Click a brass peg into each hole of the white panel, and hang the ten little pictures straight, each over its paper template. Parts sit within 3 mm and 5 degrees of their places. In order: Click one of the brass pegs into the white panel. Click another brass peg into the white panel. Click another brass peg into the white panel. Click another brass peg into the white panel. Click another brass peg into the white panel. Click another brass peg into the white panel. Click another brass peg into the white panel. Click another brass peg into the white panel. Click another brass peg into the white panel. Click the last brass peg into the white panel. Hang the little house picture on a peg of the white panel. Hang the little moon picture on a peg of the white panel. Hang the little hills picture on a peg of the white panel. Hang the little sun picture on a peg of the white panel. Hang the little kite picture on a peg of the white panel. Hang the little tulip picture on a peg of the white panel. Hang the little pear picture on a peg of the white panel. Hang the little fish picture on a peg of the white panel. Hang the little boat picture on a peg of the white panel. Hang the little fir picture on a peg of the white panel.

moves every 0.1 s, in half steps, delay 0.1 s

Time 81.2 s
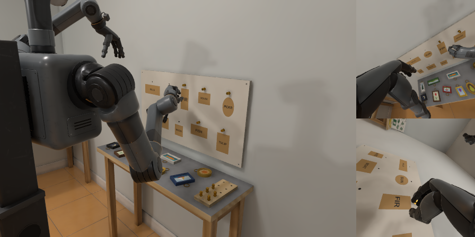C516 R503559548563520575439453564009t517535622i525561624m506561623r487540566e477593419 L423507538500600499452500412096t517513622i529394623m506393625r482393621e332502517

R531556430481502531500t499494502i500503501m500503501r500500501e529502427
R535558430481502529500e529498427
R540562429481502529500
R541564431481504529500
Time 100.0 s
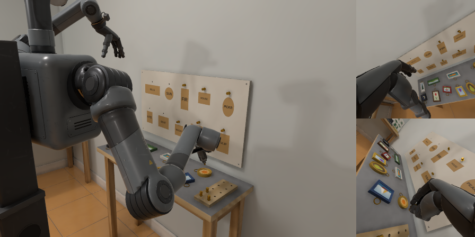C516 R529613485522591536477469592001t518538623i524555624m506556624r486542557e487586367 L423507538500600500452500412096t517513622i529394623m506393625r482393621e332502517

R452446570515488479500e495520541
R452446570515488479500e497518547
R450446571513488481500
R451448573513490481500
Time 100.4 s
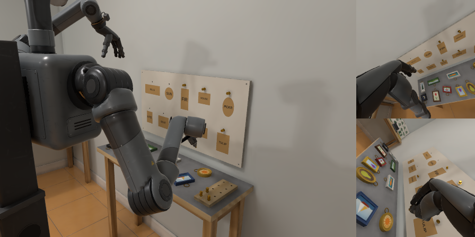C516 R519601501532582548463464586001t518538623i524555624m506556624r486542557e486590376 L423507538500600500452500412096t517513622i529394623m506393625r482393621e332502517

R453448574512490479500
R453448574512492479500
R453450574512492479500
R453450574512492479500e493508569
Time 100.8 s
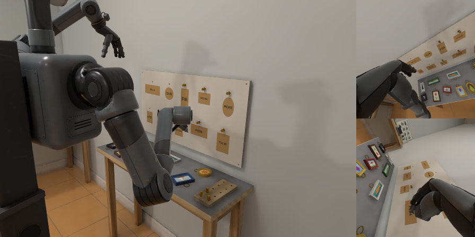C516 R509589518541571557452463580001t518538623i524555624m506556624r486542557e486593389 L423507538500600500452500412096t517513622i529394623m506393625r482393621e332502517

R454450573512492479500t503528487e490504571
R453450574511492477500e493500572
R454452576511492477500t503530485i499483492m500482490e494494574
R455452577511492477500
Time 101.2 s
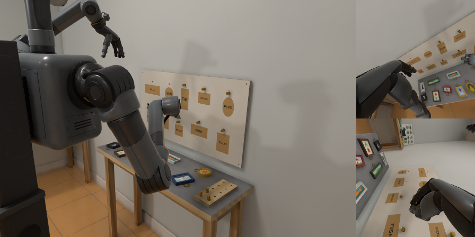C516 R499577535548559565441466574001t518538623i524555624m506556624r486542557e485593405 L423507538500600500452500412096t517513622i529394623m506393625r482393621e332502517

R457452576511494477500t504533483i498481491m500480489
R457452576511494475500t505537479i498479489m500479487
R458454578511494475500t505539478i498478489m500478487e503474569
R459454579511494475500e512466571
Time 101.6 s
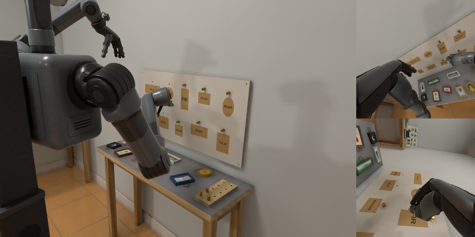C516 R491568550554546571433472569001t517538623i524555624m506556624r486542557e484590421 L423507538500600500452500412096t517513622i529394623m506393625r482393621e332502517

R462454580512496472500e516458570
R465456580512496469500i498481490m500476486e511454569
R468460578511496467500e508452566
R473464574511498467500e512446561
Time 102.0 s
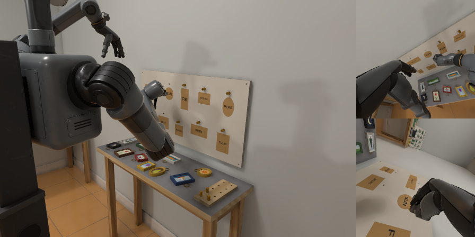C516 R481556570560525576425484564000t517539623i524552624m506557625r486542557e486581437 L423507538500600500452500412096t517513622i529394623m506393625r482393621e332502517

R483468569512498469500e513444555
R493474562513498471500t506537478m500475484e507450547
R502484550508500477500e504458536
R509490540505500486500e503466528
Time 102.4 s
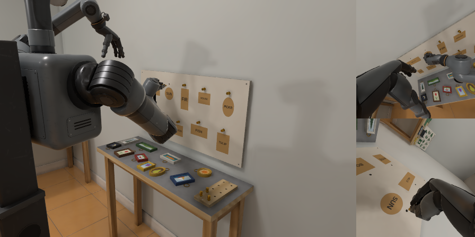C516 R477549585563504578422496563000t517539622i524552624m506557625r486542557e488570450 L423507538500600500452500412096t517513622i529394623m506393625r482393621e332502517

R509494523502500493500e503478515
Rt505532483i499485492m500478486r500501499
Rt504526488i499488495m500480489
hold
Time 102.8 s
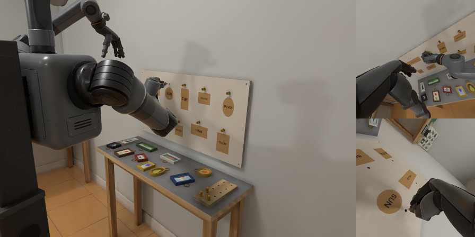C516 R479548589563500578422499563000t517539622i524553624m506557625r486543556e488565454 L423507538500600500452500412096t517513622i529394623m506393625r482393621e332502517

R503500500502498499500
R510504507505492496500
R521510515508488494500
R523508518506490495500
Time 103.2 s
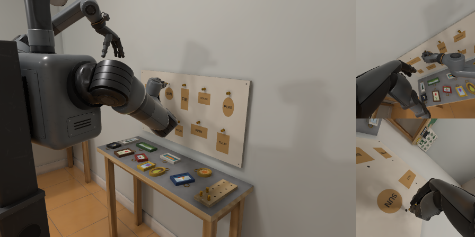C516 R480548590560497580420499560000t518539623i524553624m506557625r486543556e488565453 L423507538500600500452500412096t517513622i529394623m506393625r482393621e332502517

R519504516
R510498510
R505500504t503529486i499486494m500480488
Rt504532483i499484492m500478486
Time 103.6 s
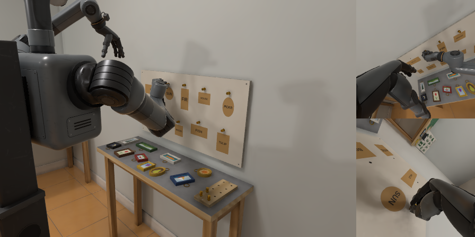C516 R483549593557494582418499557000t518539623i524553624m506557625r486543556e486565454 L423507538500600500452500412096t517513622i529394623m506393625r482393621e332502517

Rt504536480i499482491m500476485
R504500502t505538478i498481490m500475484
R509500506
R518502511t505537478
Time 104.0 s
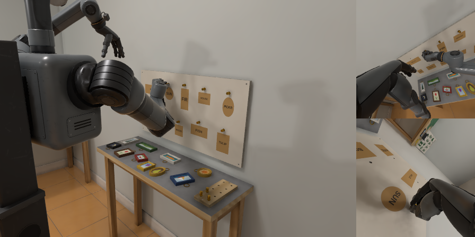C516 R483549593557494582418499557000t517539623i524552624m506556625r486543556e486565455 L423507538500600500452500412096t517513622i529394623m506393625r482393621e332502517

R534506520
R543510525
R541510519t506537477i498481490m500477487
R540510518 L510504507
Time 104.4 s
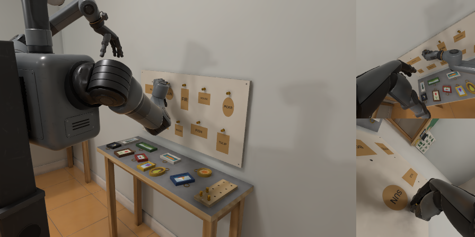C516 R484549595556493583417499556000t517540622i524552624m506557625r486543556e483565456 L422507537501600500453500412096t517513622i529394623m506393625r482393621e332502517

R539510519
R539510519
R531508515t504526486i499488494m500480490
R518504507498504501500t502509497i500495498m500492497
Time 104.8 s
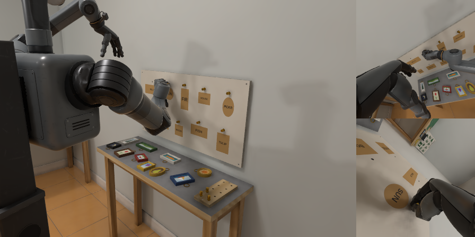C516 R485549595555493583417499555000t516543620i524550623m506561626r486543556e483565456 L422507537501600500453500412096t517513622i529394623m506393625r482393621e332502517

R503500500500500500500t501499500i500499500m500499500
R502498499t501498500i500500499m500500499
R502498499t501498500i500501500
R500498500t501498500i500502500m500500499 L496498498
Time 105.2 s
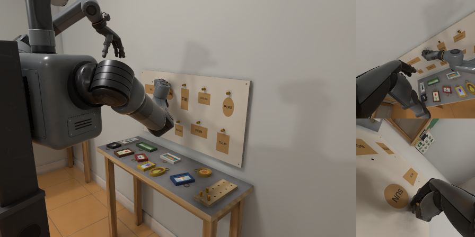C516 R486550594555493583417499555001t516540621i524551623m506564627r486543556e485565455 L424507538500600499452500412096t517513622i529394623m506393625r482393621e333502517

Rt501494501i501508501m500503499r500499502
R499498498t501487502i502518501m500508498r500498505
R495498496t500486502i502523501m500509497r500497506
R486496491t500485502i502524501r500498507
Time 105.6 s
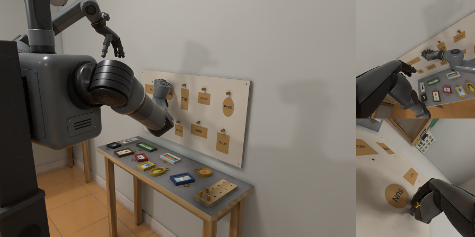C516 R485550594556493583417499556016t517533622i525562623m506570625r487542559e485565455 L424507538500600500452500412096t517513622i529394623m506393625r482393621e332502517

R479500481t500489502i501509501m500501500r500499505
R473502470t500496501i500499501m500498501r500500504
R468506464t500501500i499494501
R462518461 L502500499
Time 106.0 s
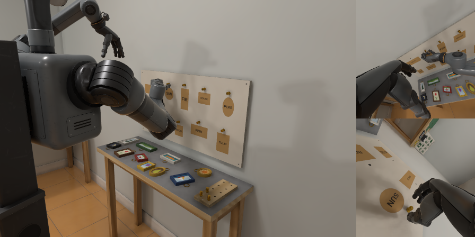C516 R481549590555493583417499556037t517520624i526576624m506573624r487540565e487567452 L423507538500600499452500412096t517513622i529394623m506393625r482393621e332502517

R463530463
R470532472
R481526484
R492516493
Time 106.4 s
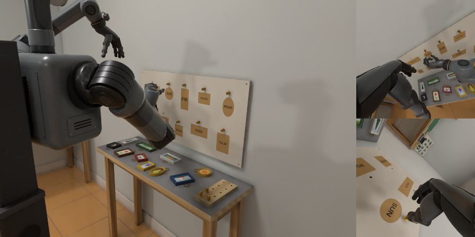C516 R473555582555493583417499555032t517523624i526571625m506571625r487540566e486574446 L423507538500600499452500412096t517513622i529394623m506393625r482393621e332502517

hold
hold
hold
B501500501
B508500511
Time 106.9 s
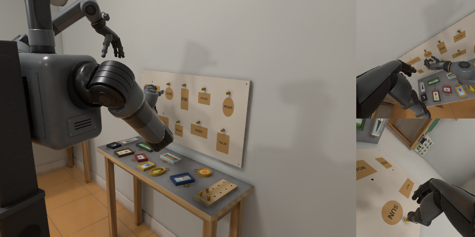C516 R472557582555493583417499556032t517523624i526571625m506571625r487540566e485576445 L423507538500600500452500412096t517513622i529394623m506393625r482393621e332502517

B519500528
R499504506 L500502507 B529501545
B532502551
B528501543
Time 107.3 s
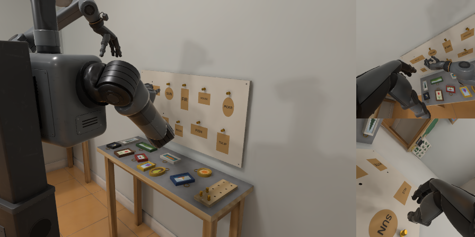C516 R464556592549493587413499549032t517523624i526571625m506571625r487540566e485576458 L418507545500600500459500409096t517513622i529394623m506393625r482393621e328502518

B517501524
hold
R507490485 L507492480
R506492488
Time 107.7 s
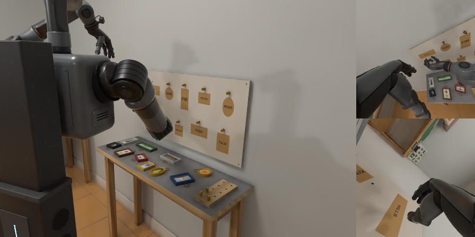C516 R449558607542494591409499542032t517523624i526571625m506571625r487540566e484576473 L408508557501600499467499406096t517513622i529394623m506393625r482393621e322502518

hold
hold
hold
R499498498
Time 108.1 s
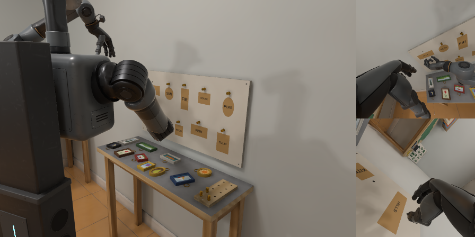C516 R451557605542493590409499542032t517523624i526571625m506571625r487540566e484576472 L410507554500600500467500406096t517513622i529394623m506393625r482393621e323502519

hold
hold
hold
R495504486498500504500t500504500i499495500m500495500
